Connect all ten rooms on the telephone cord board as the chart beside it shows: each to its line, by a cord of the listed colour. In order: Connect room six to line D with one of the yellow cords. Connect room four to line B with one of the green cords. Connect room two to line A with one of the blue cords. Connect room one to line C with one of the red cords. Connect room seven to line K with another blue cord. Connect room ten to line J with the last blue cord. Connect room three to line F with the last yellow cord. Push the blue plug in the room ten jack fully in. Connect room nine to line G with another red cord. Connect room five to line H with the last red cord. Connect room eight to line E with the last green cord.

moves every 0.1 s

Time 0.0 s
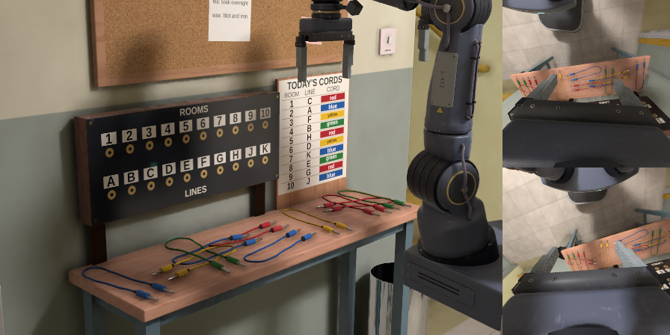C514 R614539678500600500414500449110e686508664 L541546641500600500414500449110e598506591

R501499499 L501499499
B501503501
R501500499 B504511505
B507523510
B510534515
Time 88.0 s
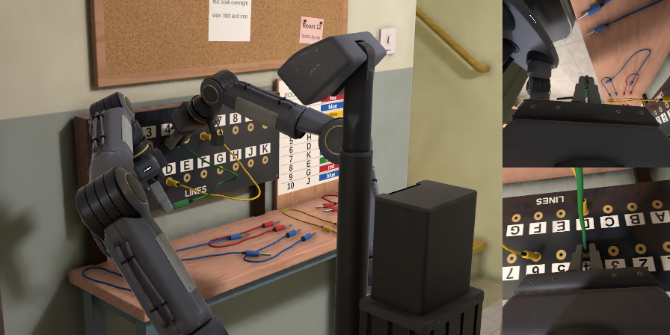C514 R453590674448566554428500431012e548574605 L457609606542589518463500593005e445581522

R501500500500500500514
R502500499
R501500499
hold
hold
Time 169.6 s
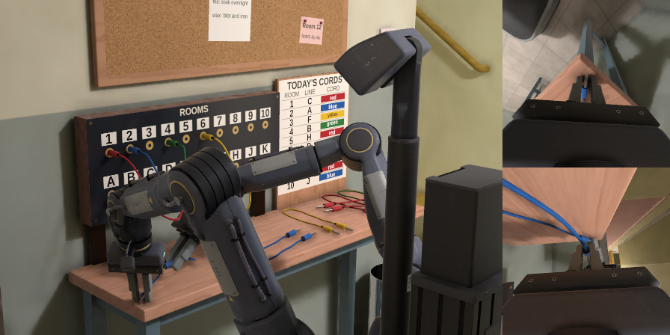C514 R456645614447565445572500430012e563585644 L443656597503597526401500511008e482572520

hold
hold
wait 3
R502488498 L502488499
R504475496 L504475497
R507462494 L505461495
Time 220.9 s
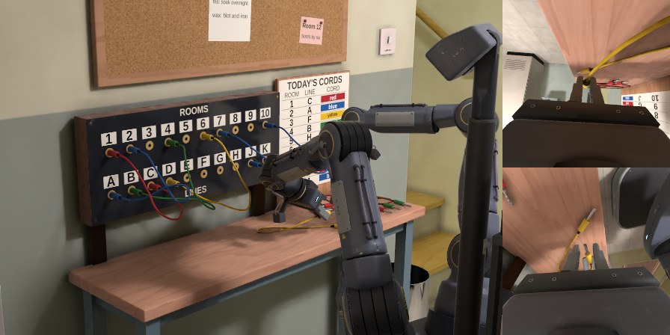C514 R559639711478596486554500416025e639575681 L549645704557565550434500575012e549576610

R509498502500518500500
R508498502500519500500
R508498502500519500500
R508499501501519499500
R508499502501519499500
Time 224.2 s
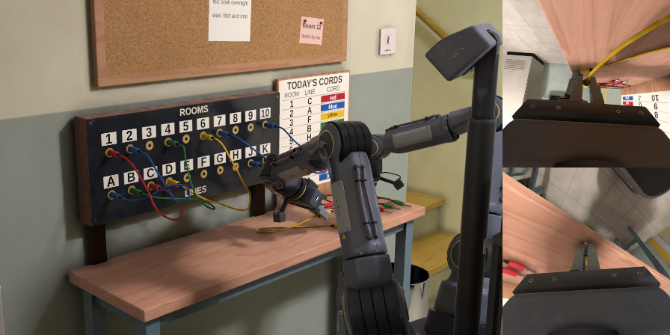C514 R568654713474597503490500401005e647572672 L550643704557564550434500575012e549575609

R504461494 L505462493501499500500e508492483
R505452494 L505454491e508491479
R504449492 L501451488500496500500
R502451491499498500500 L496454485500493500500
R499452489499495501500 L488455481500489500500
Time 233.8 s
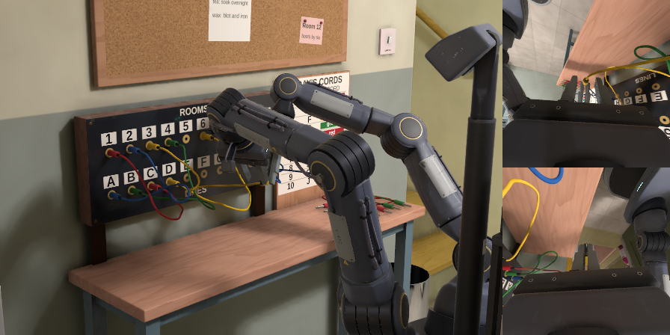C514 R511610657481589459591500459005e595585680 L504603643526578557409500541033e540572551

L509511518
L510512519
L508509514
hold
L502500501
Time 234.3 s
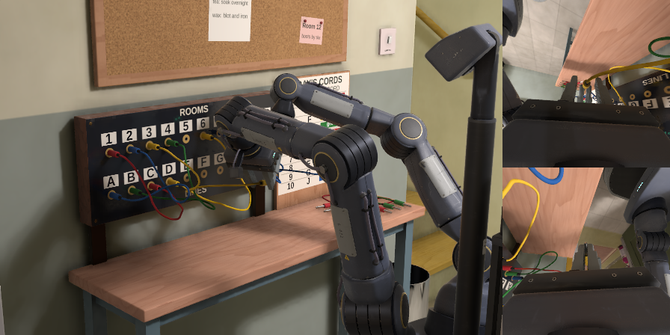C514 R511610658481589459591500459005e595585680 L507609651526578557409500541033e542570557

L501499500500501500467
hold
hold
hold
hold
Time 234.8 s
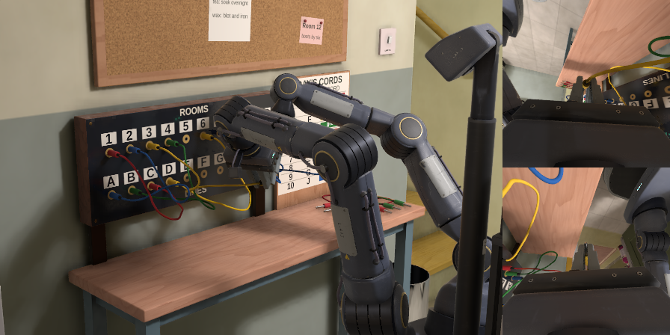C514 R511610657482589459591500459005e595585680 L507609651526578556409500542013e542570557

hold
R501500500500500500520
hold
hold
hold
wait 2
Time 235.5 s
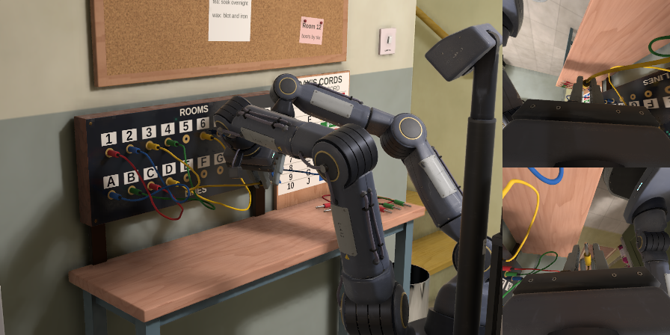C514 R511610658482589459591500459025e594585680 L507609651526578556409500542013e542570557

R502498500 L501499500500499501500
R507492505 L501499500500496501500
R514487511500501500500 L502499501501492500500
R520489515500505500500 L503498503503488500500
R525494516501511499500 L503497505504484501500
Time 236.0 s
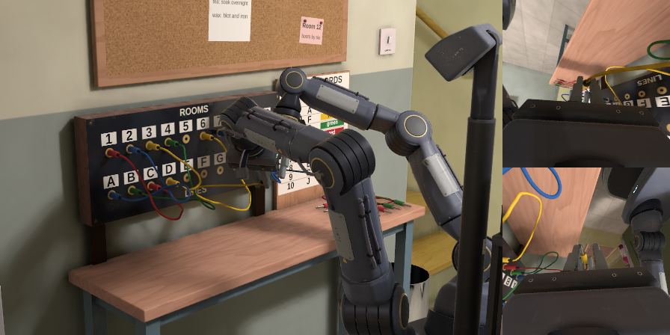C514 R516606662480589460590500456025e600583681 L508608651519577561405499531013e540572551

R526501515502515498500 L503496505503483501500
R525506514502516498500 L502496504503483501500
R525507513502517498500e536490501 L501497504504483500500
R525507512502518498500 L502497503504483500500
R525507513502518497500 L502497503504482501500
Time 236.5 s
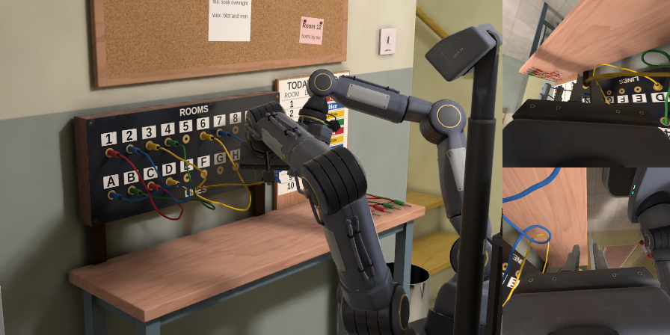C514 R529609670472591470571499430025e621577681 L508607654497573568400498499013e535577541

R525507513501517497500 L502496503504482501500
R525508513501517498500 L501497504504483500500
R526508513502518498500 L500497505503483500500
R525507513502518498500 L498497506503484500500
R526507513502518497500 L497498507504484500500
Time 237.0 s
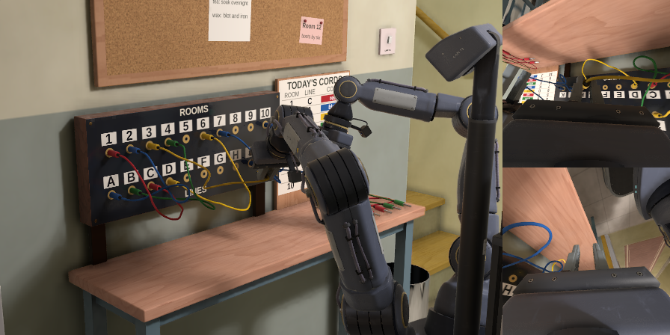C514 R543614677468593483543498410025e638573675 L508605657474568568406498466013e537576540

R525507512502517497500 L495499508503484500500
R525507512502517498500 L493499509503484501500
R521506510502514498500 L489500512503485501500
R515504507501510498500 L485501516502487500500
R508502504 L477503523501488500500
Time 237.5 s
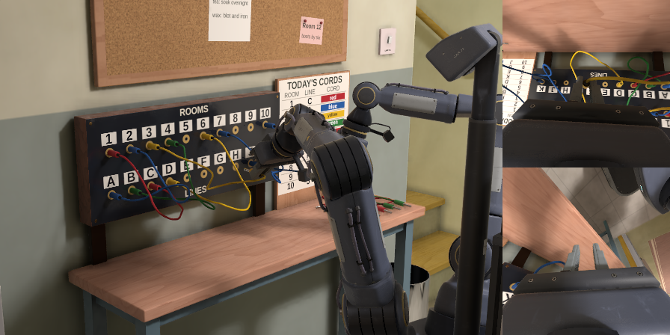C514 R554617683469595495516500401025e648571668 L503606663455565562419500442013e540572550

L472505527501490500500
L471509528501492500500
R501499499 L475513524501494501500e508494538
L481519518500497501500
L488522512500499500500
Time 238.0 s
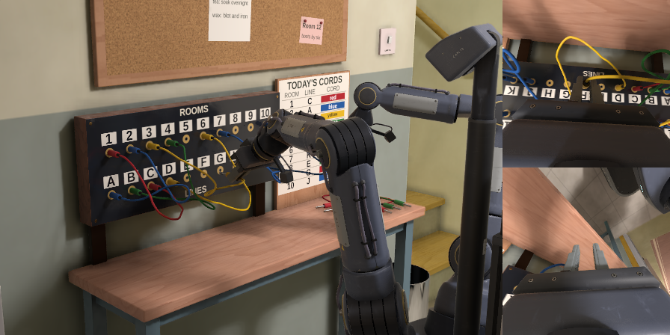C514 R555617683470595495516500401025e648571668 L489612677447564555428500431013e544568570

L492521506
L496515504
L499507502
L500502500
hold
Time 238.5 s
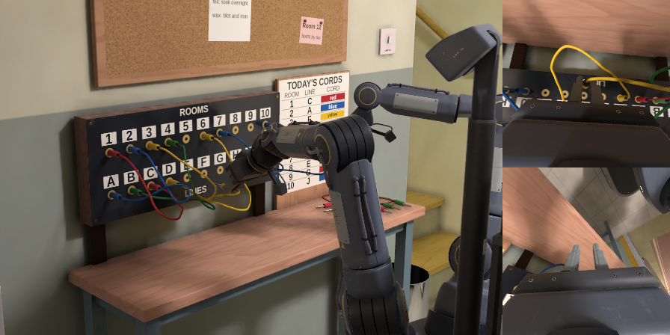C514 R555617683470595495516500401025e648571668 L486620680447565555428500431013e544568575

hold
hold
hold
R500500499
R500500498
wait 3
L499493501
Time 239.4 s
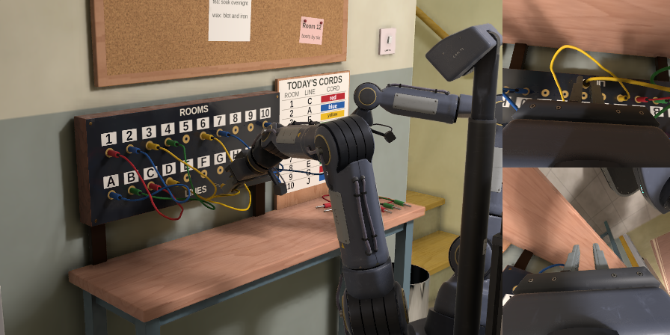C514 R555618683470595495516499401025e648571668 L486619680447565555428500431013e544568575

L497487503
L491488509
L486492515501500501500
L485496516
L486497514
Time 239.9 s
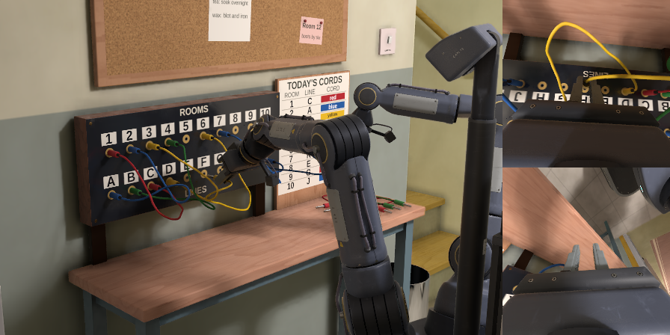C514 R555618683470595495516500401025e648571668 L481615686447564556428500431013e542569581

L488498511
L490499509
L491499509
L490499510
L489499511
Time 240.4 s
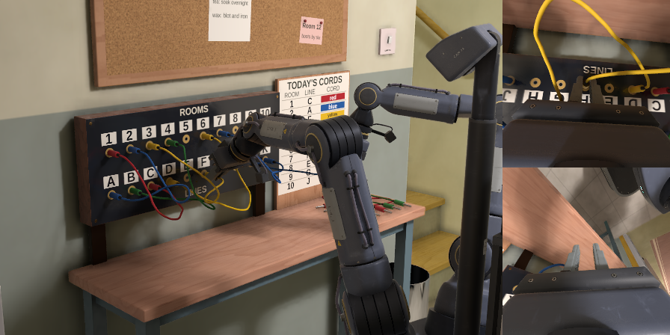C514 R555617683470595495516500401025e648571668 L475615691447564555428500431013e540570588

L488500512
L489500511
L491500509
L491500508
R499500501
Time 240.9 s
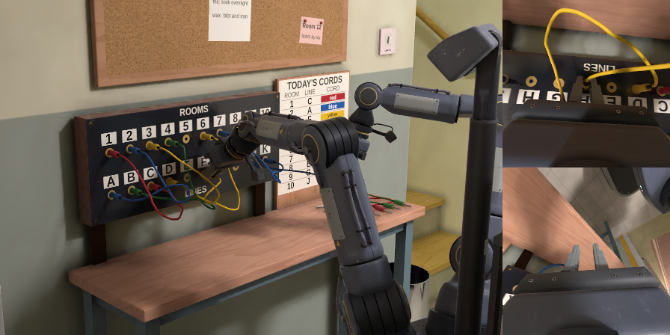C514 R555617682470595495516500401025e648571668 L473615694447565555428500431013e539572592

hold
hold
hold
L497499502
L501499499500500500514
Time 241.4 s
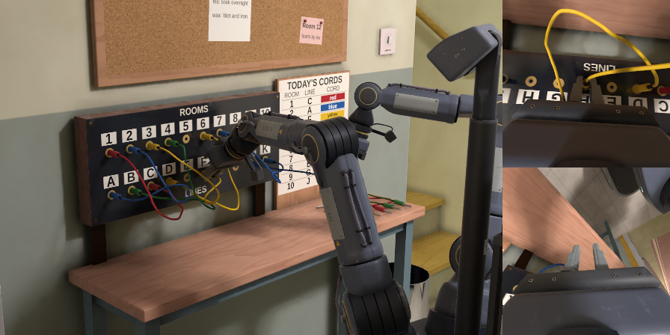C514 R555617683470595495516500401025e648571668 L473615694447564555428500431013e539571592

hold
hold
hold
hold
hold
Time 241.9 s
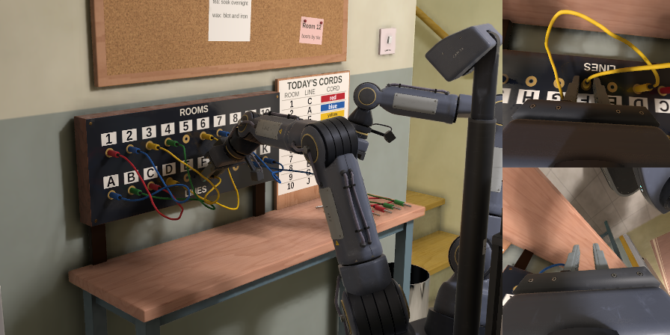C514 R555617683470595495516499401025e648571668 L473615694447565555428500431027e539571592

R500498499501501501497 L502499497
R498492502501504502500 L507498492
R495485506501507504500 L514496485
R491477510502510506500 L522494477
R488469514503514508500 L529493470500501500500
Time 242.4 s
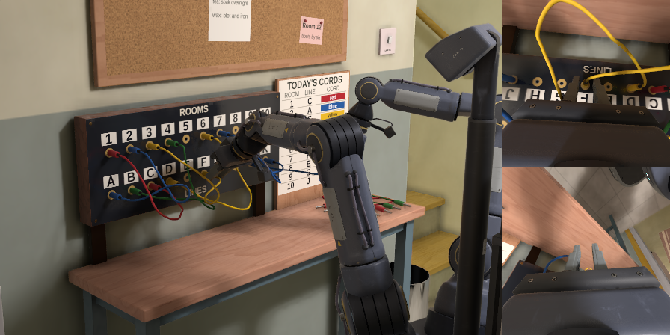C514 R552611686464593500506502400022e648571667 L478613688447565555428500431027e541569584

R486466515503515509500 L531493467500504500500
R486466516504515510500 L531493466500507500500
R487467515504515509500 L531493466500511500500
R487466516503516509500 L531492465499514500500
R488467515503515509500 L524494472499512499500
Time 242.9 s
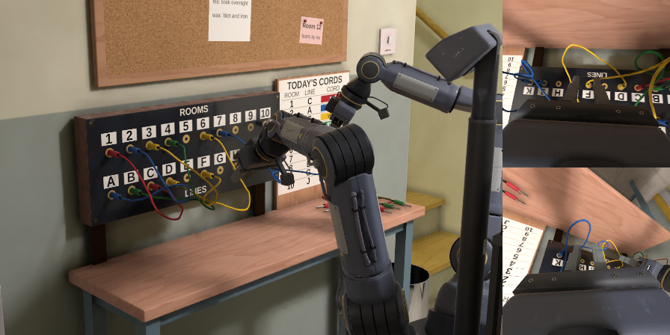C514 R545593695451586518476506403022e645571669 L495609669456564563418500443027e541570556

R488467516504515510500 L518496480500508499500
R488466516504516510500 L511498489500505500500
R489466516503516509500
R489467516503515509500 L501499500
R489467516503515509500
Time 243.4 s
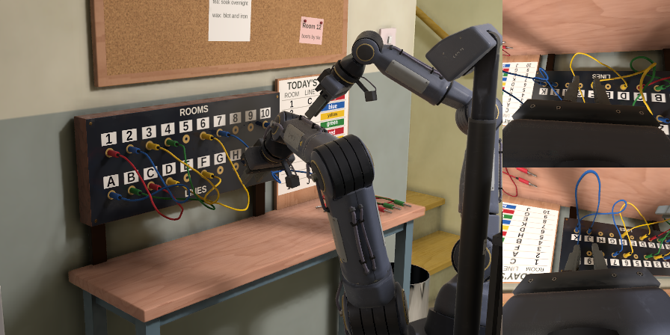C514 R538575704446575538447505415022e636571671 L500609664462564567413500451027e540572548

R488469516503514509500
R487474518504513508500
R484483521503511507500
R481492522502509506500
R478506525502505503500
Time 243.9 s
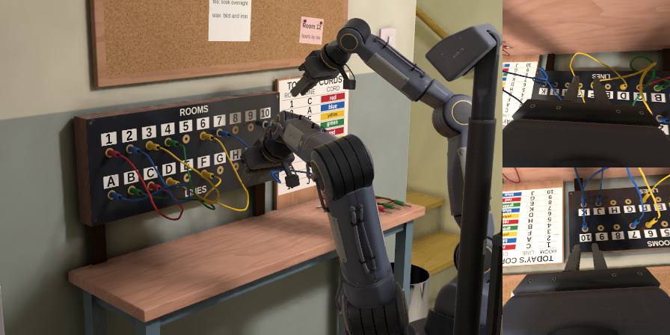C514 R530564715447565554429500429022e622572672 L500608664462564566413500451027e540572549

R475517527501502501500
R477524526
R480526521
R485526516
R488527512
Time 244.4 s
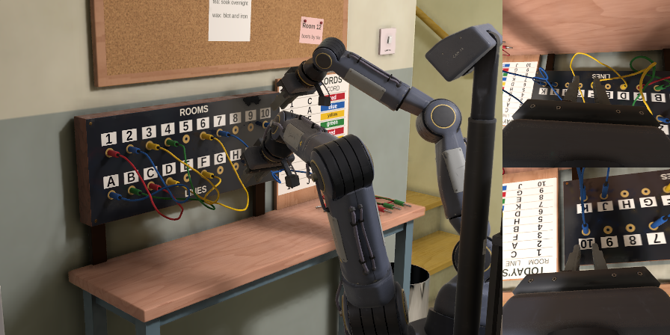C514 R517576728447565555428500431022e615576677 L500608664462564566413500451027e540572548

R492524508500500501500
R495520506
R498514503
R500509501
hold
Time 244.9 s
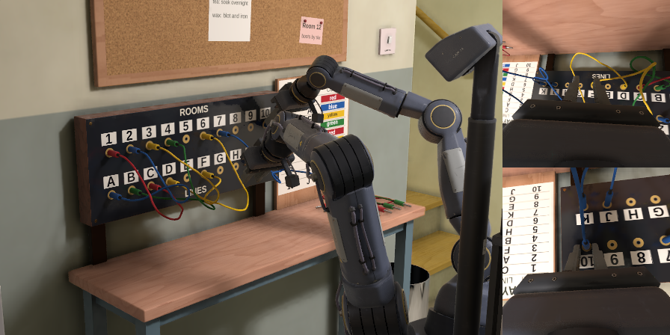C514 R514587731447564555428500431022e616576679 L500608664462564566413500451027e540572548

hold
R501499499
hold
R500500500
R499505501
R499511501
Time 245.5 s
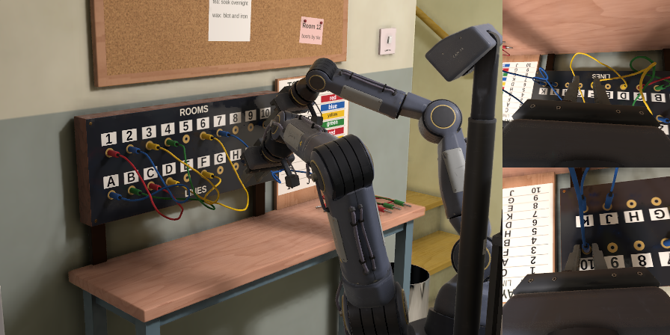C514 R514589731447564555428500431022e616576679 L500608664462564566413500451027e540572548

R500508501
R501502500
hold
R501499499500500500478
hold
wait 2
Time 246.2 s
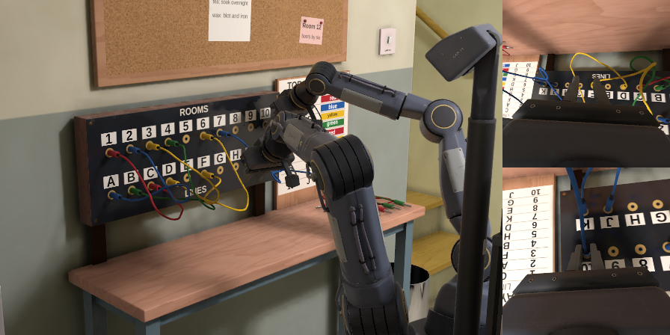C514 R514590732447564555428500431013e617576679 L500608664462564566413500451027e540572548

hold
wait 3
R498499502
R495500506
R492500509
R491500510
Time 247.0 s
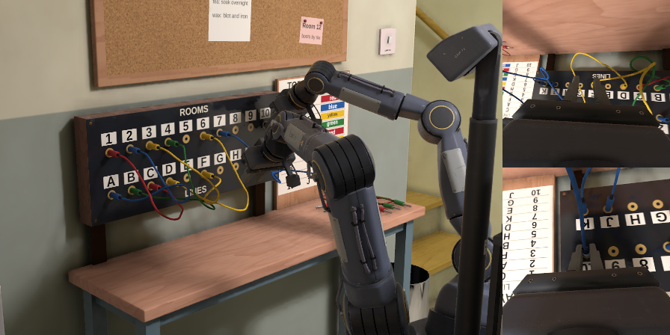C514 R513590732448565555428500431013e615577680 L500608664462564567413500451027e540572549

R491500511
hold
hold
hold
R496500505501500501500e500502504
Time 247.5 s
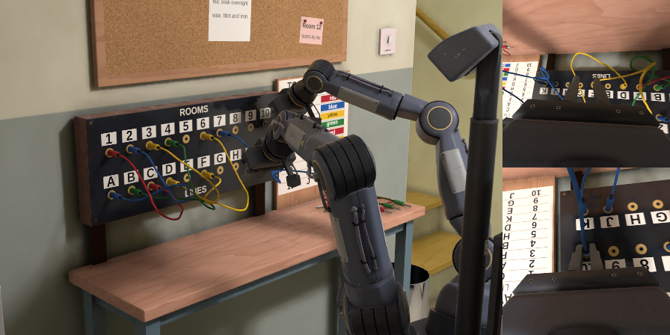C514 R513590732448566554428500431013e614577680 L500608663462564567413500451027e540572549

R500499500501500500513
R501499499
hold
R501499499
R502497499
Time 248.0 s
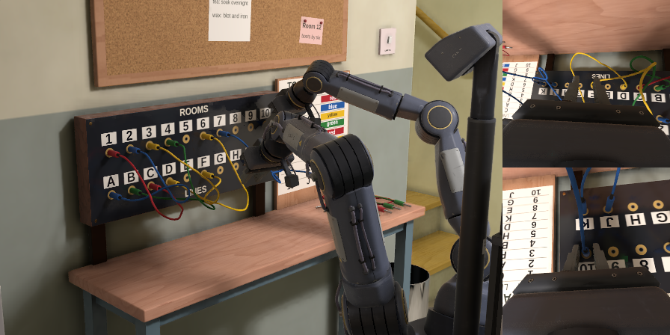C514 R513590732448566555428501431026e615577680 L500609664462564566413500450027e540572549

R503491497
R505483495
R508474492
R511468490
R514467486
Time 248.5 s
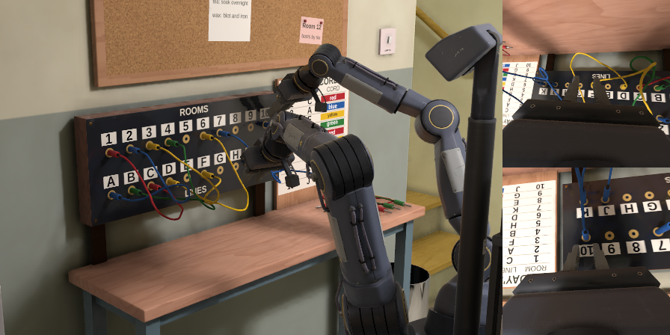C514 R517578728448566555428500431026e614576678 L500608664462564566413500451027e540572548

R517467482
R521469478500500501500
R524471476
R526472475501500501500
R525473475
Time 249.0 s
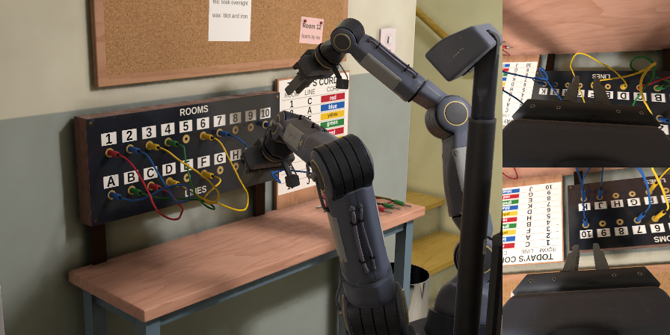C514 R529561716447564555428500431026e619573672 L500608664462564566413500451027e540572548

R521478479
R514485485
R507492493
R503497498
hold
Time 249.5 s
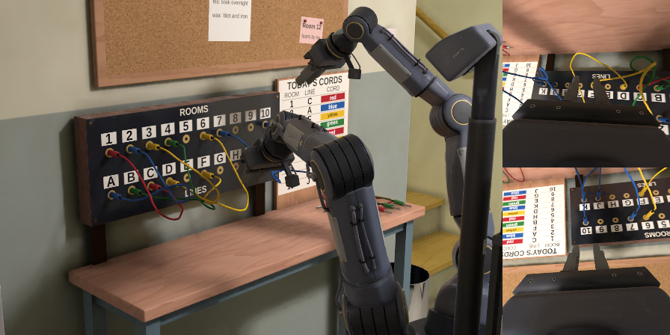C514 R534556710447565555428500431026e622571669 L500609664462564566413500451027e540572549

hold
hold
B500495500
B500485500
B500473500
B500463500
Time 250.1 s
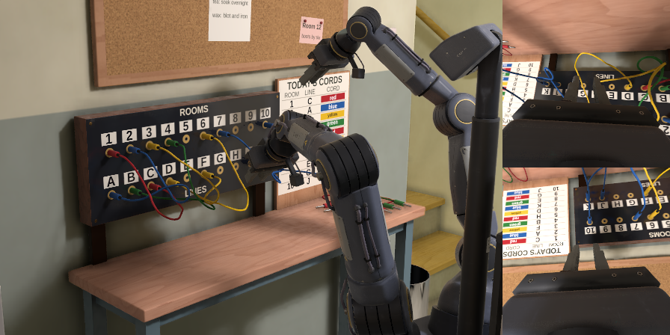C514 R538556714447565555428500431026e626571673 L504609668462564567413500451027e544572553

L502499501 B499455500
B499449500
B500443500
B500438500
B499435500
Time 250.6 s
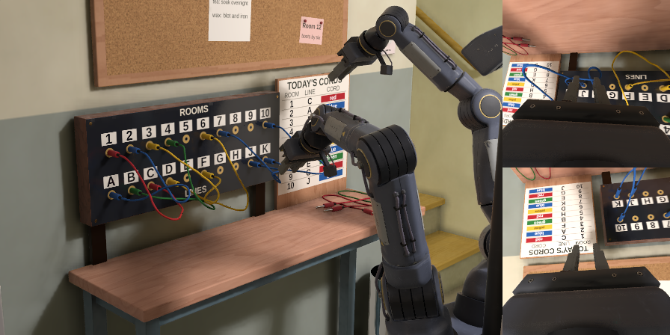C514 R560556735447565555428500431026e648571694 L526609689462564567413500451027e565572573

B499434500
B500435500
B500437500
B500441500
B500449500
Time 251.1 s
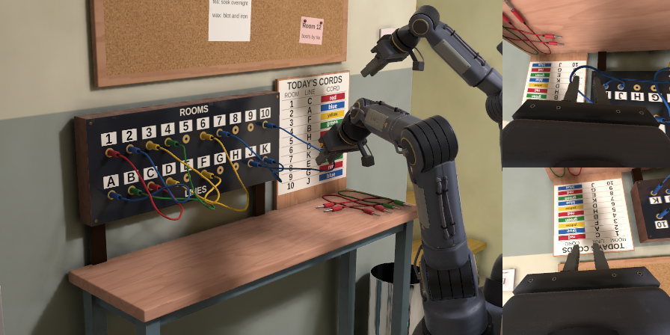C514 R585556760447565555428500431026e673571718 L551608713462564566413500450026e591572597

B500457500
B499465500
B499474499
B499485499
hold
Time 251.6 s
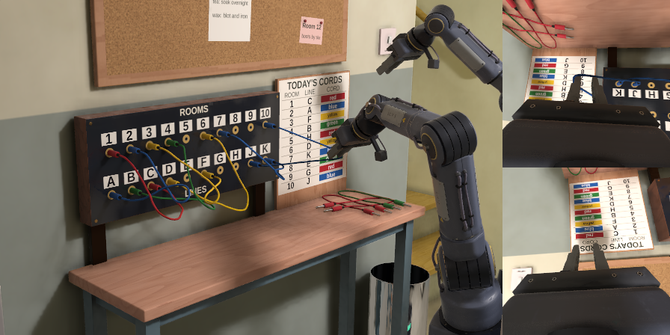C514 R597556771447565555428500431026e685571730 L557607723457562565416500445020e603572609

hold
hold
hold
hold
hold
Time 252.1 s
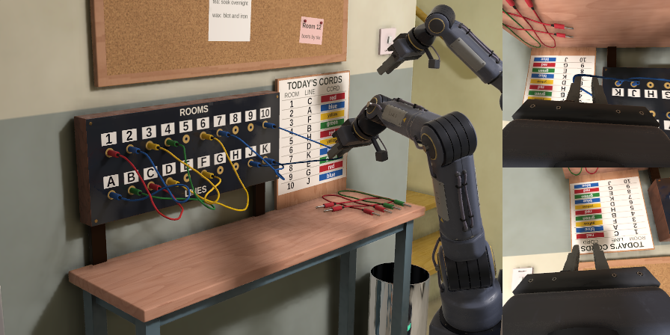C514 R597556771447565555428500431026e686571730 L557607723456562565417499444020e603572609

hold
L503499500500500500500
hold
R502506499499500499500 L510502494496502497500
R501518495497500498500 L508504482492500493500
